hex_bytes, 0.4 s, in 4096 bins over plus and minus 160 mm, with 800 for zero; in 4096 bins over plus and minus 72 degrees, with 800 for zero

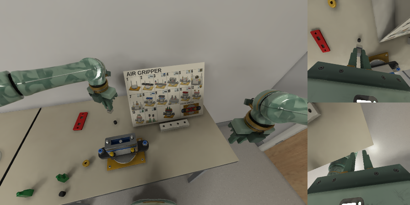R 321 451 207, 0 100 0, 100 0 1, 23. L -218 447 375, -1 100 1, 94 1 -35, 11. Base. Head 0 48. Camera 592, 0 74 67, 100 0 0

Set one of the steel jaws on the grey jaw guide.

800800800800800800CB84ADA1A5B57FA802A25FFF800800800800800
